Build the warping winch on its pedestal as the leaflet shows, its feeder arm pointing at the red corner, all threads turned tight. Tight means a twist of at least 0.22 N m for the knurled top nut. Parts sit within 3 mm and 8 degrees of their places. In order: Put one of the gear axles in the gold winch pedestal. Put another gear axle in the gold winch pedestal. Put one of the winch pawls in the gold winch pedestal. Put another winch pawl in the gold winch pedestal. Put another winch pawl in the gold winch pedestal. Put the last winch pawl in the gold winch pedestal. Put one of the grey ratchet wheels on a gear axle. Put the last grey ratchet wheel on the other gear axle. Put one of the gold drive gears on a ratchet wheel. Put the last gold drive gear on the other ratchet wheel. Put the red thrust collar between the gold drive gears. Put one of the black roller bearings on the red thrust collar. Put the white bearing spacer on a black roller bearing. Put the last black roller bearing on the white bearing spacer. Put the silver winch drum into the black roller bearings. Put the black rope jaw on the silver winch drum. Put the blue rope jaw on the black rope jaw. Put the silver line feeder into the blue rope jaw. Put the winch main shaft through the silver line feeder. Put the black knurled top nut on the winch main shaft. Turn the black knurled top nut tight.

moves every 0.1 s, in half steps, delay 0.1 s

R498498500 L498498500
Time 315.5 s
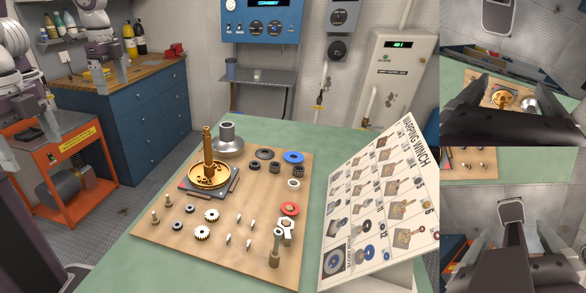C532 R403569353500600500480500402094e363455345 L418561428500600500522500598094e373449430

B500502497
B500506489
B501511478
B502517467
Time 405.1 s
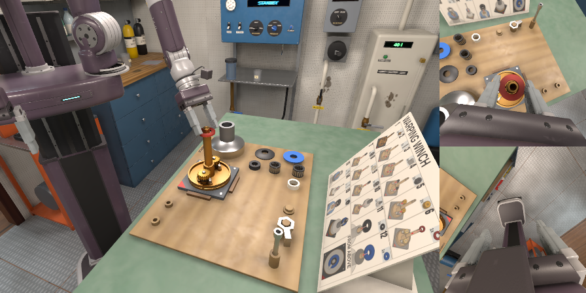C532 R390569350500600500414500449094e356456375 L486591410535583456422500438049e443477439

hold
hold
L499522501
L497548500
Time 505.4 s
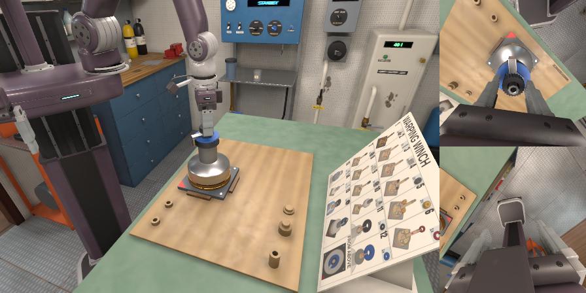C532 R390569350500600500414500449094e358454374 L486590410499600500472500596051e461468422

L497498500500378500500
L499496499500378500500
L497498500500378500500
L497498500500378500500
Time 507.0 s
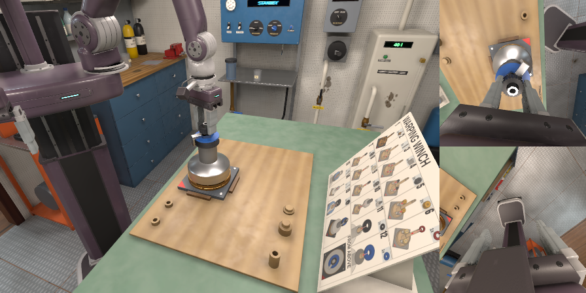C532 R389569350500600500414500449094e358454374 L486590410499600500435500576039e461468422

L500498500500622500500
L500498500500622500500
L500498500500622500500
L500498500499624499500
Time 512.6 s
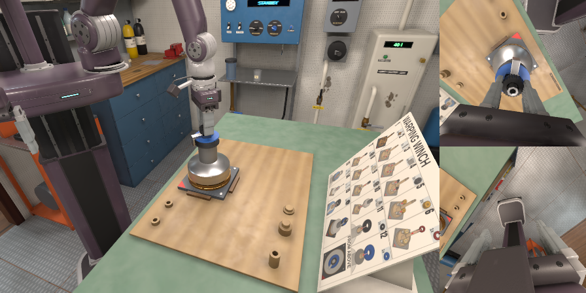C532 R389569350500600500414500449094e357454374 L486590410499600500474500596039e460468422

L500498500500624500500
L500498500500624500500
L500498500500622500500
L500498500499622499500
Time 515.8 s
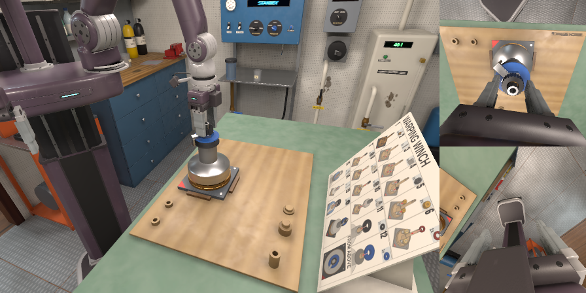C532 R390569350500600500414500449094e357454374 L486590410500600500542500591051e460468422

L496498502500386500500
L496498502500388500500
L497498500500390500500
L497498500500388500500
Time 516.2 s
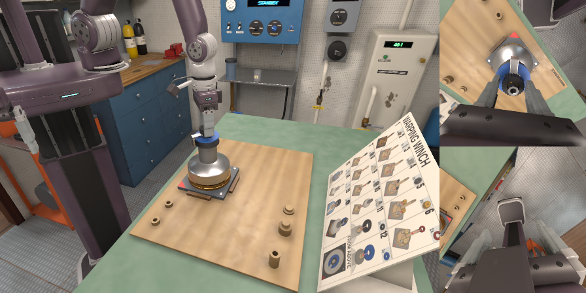C532 R389569350500600500414500449094e357454374 L486590410499600500462500593051e460468422

L497498500499388499500
L497498500499394499500
L496498502500434500500
L496498502500482500460
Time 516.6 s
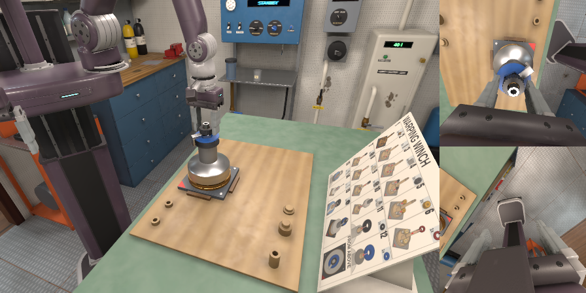C532 R390569350500600500414500449094e357454374 L486590410500600499409500541051e460468422

L497496500500546500460
L500496500499594499460
L500496500500618500500
L500496500500624500500
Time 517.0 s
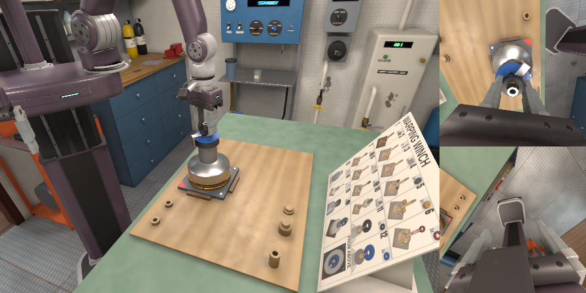C532 R389569350500600500414500449094e357454374 L486590410499600500432500573040e460468422

L500496500499624499500
L500496500499624499500
L500496500500622500500
L500496500500622500500
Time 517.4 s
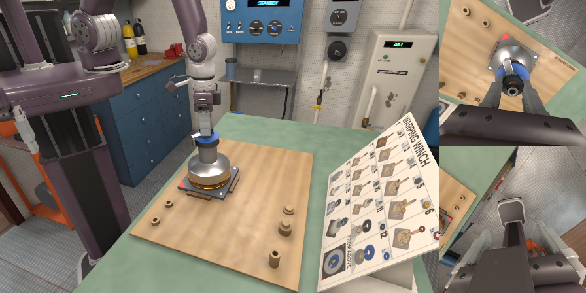C532 R389569350500600500414500449094e357454374 L486591410499600500514500599040e460469422

L500496500499624499500
L500496500499624499500
L500496500500624500500
L500496500500624500500
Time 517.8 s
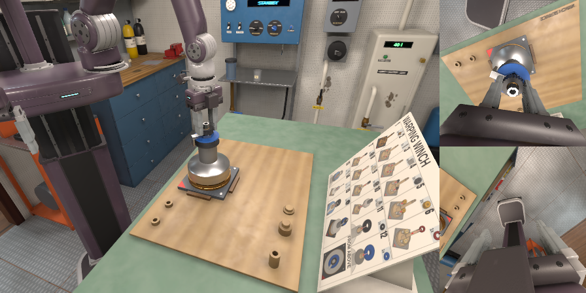C532 R389569350500600500414500449094e357454374 L486591411500600501586500552040e460469422

L499496499500622500500
L499496499499618501500
L499496499499592501500
L499496499500566500500
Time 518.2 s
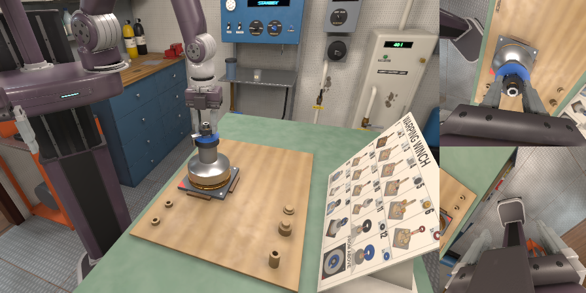C532 R390569350500600500414500449094e357454374 L486591411500600501595500469040e460469422

L499496499500552500500
Re499500501 L499496499500548500500e507496498
L499496499500548500500
L499496499500548500500
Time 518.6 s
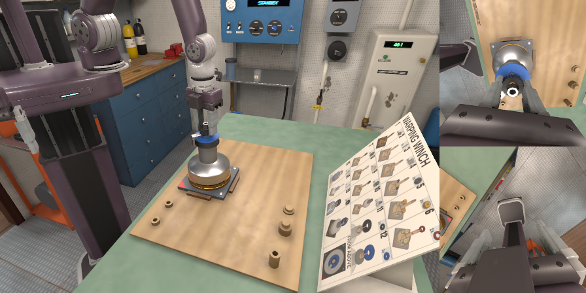C532 R390569350500600500414500449094e357454374 L486591411501600500577500436040e460468422

L499496499500548500500
L499496499500548500500
L499496499500550500500
L497498500500496500500
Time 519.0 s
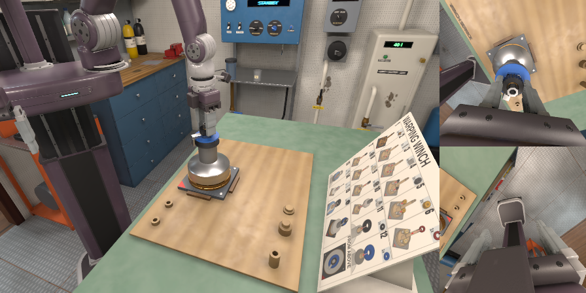C532 R390569350500600500414500449094e357454374 L486591411501600500552500415040e461468421

hold
hold
hold
hold
L497498500500498500514
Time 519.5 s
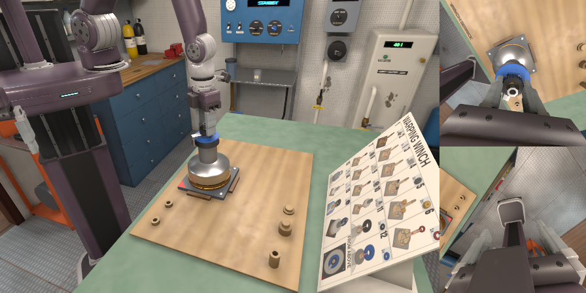C532 R390569350500600500414500449094e357454374 L486591411501600500556500417039e461468421

hold
L497496500
L496478502
L496454504
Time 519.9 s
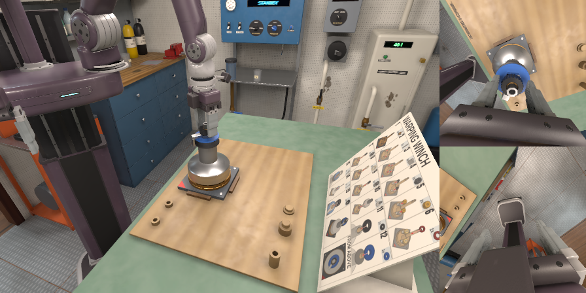C532 R390569350500600500414500449094e357454374 L486591410501600500556500417053e461468421

L498442517499500499500
L501440534498500496500
L508450559497500492500
L510464583495500490500
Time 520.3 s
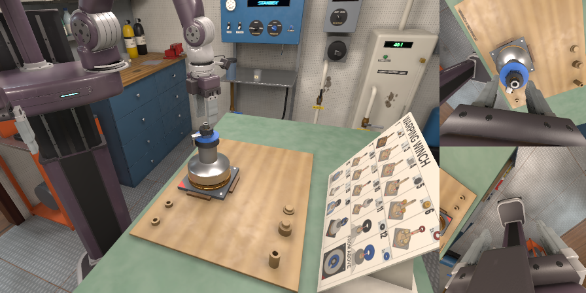C532 R389569350500600500414500449094e357454374 L487580414502600499557498418053e454461426

L512472596495500490500
L515472599495500490500
L512474584497500492500
L507480566498500493500
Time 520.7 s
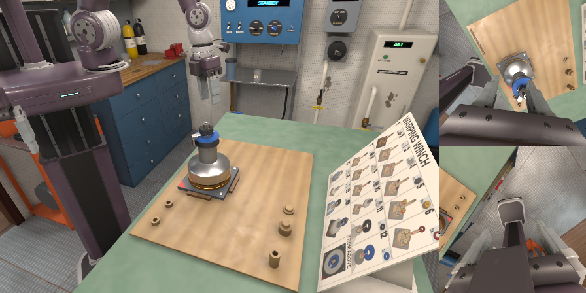C532 R390569350500600500414500449094e357454374 L490573432509599495556490418053e449455439

L503488538
hold
L497498503501500499500
hold
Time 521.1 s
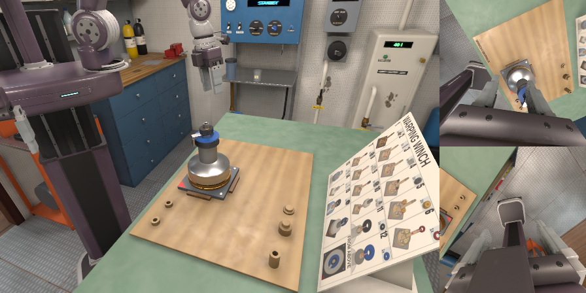C532 R389569350500600500414500449094e357454374 L491571441512599494556488418053e447454444

hold
hold
hold
hold
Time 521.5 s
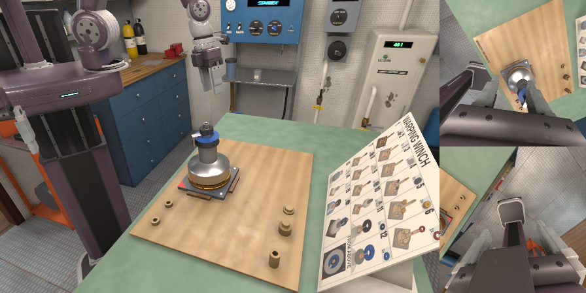C532 R390569350500600500414500449094e357454374 L491571441513599494556488418053e447454444

hold
hold
hold
hold
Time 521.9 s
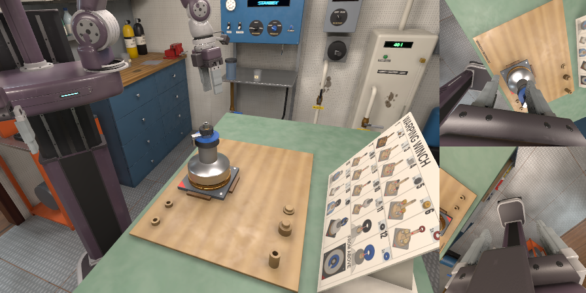C532 R389569350500600500414500449094e357454374 L491571441513599494556488418053e447454444

done
